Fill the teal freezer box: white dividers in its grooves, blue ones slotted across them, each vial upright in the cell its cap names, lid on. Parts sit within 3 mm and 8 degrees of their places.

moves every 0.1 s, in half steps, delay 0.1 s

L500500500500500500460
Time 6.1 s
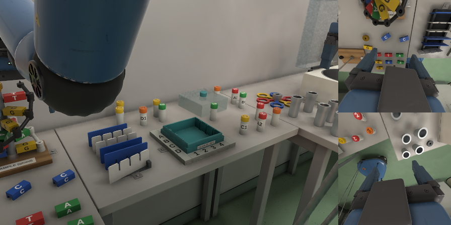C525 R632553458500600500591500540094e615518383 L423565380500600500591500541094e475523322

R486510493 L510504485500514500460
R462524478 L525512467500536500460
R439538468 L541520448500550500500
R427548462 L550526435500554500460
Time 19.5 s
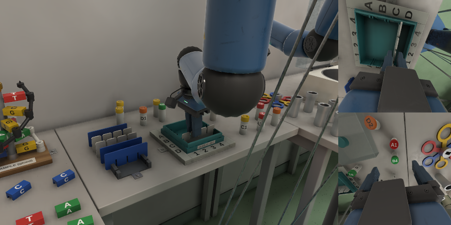C525 R578586511500600500583500556094e605531436 L521602431511599507555500417018e524534348

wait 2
L498468499500500500520
L491442496499500502500
L453450487498500503500
L410472479497500505500
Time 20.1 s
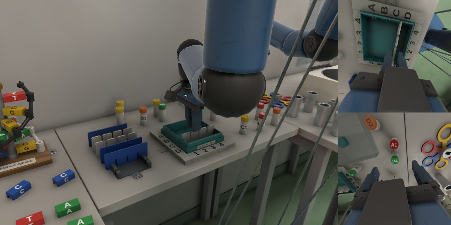C525 R578586511500600500583500556094e605531436 L520596431510599507556500417018e524534347

L384486474497500505500
L378492472495500507500
L376498473495500507500
L376500473495500507500
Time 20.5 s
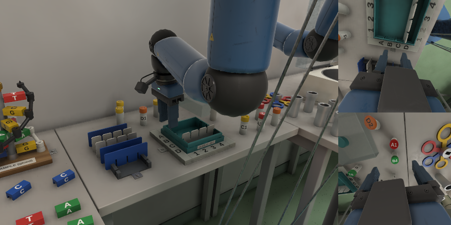C525 R578586511500600500583500556094e605531436 L497591425507600505556500417038e525534349

L376506473495500507500
L380512473495500507500
L395518476495500507500
L418524482495500507500
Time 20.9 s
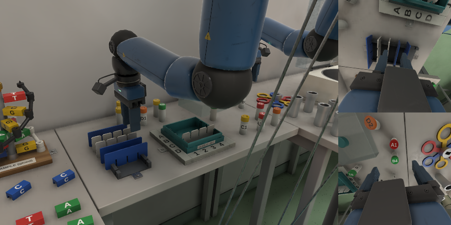C525 R578586511500600500583500556094e605531436 L471592419503600502556500417038e521534357

L452522489
L481516496
L497508501
hold
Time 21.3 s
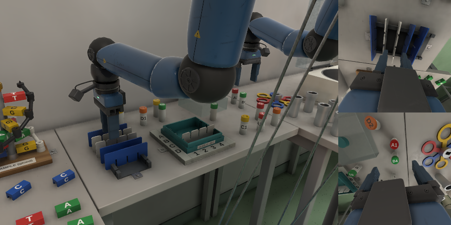C525 R577586511500600500583500556094e605531436 L459597417501600500556500417038e516534361

L501502498
hold
hold
hold
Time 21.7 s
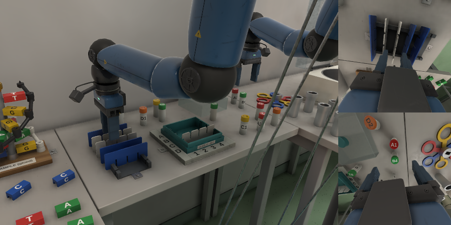C525 R578586511500600500583500556094e605531436 L459598417500600500556500417038e516534361

L502520501500502500462
L503536499
L501528498
L500512500
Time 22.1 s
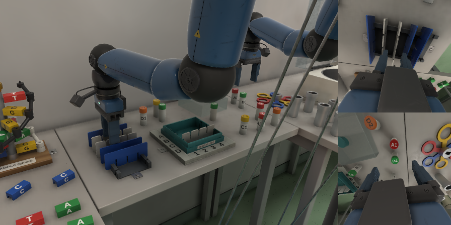C525 R578586511500600500583500556094e605531436 L460602417500600500555500416038e516534361

hold
hold
hold
hold
